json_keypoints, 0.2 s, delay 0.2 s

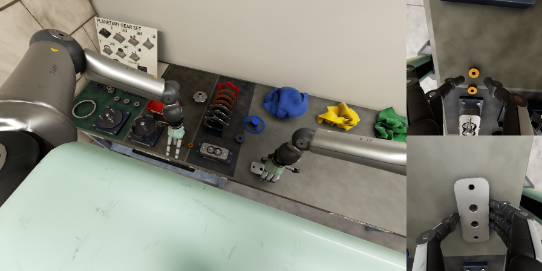R 413 -198 879, 1 0 -100, -100 -2 -1, 53, tips 0 -36 145, 23 35 147, 0 35 146, -23 35 147. L 418 249 914, 0 0 -100, 100 1 0, 36, tips 0 27 145, 23 -102 129, 0 -26 146, -23 -103 129. Base. Head 19 62. Camera 117 21 1636, 44 15 -88, 33 -95 0
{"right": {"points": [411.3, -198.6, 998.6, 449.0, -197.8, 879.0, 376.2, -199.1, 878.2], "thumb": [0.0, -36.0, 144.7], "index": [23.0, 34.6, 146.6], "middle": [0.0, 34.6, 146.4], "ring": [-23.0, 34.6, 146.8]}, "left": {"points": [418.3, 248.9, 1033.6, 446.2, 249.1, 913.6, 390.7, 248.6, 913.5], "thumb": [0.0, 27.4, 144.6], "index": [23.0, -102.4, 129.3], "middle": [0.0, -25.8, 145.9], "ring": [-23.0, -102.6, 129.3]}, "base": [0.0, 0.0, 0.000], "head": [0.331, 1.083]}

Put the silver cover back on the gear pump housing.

{"right": {"points": [411.2, -189.0, 1026.7, 441.3, -188.4, 907.0, 383.5, -189.4, 906.5], "thumb": [0.0, -19.1, 141.2], "index": [23.0, 25.7, 145.6], "middle": [0.0, 24.7, 145.3], "ring": [-23.0, 24.7, 145.6]}, "left": {"points": [418.3, 249.0, 1033.6, 446.2, 249.2, 913.6, 390.6, 248.7, 913.6], "thumb": [0.0, 26.8, 144.5], "index": [23.0, -102.3, 129.4], "middle": [0.0, -25.9, 145.9], "ring": [-23.0, -102.5, 129.4]}, "base": [0.0, 0.1, 0.000]}
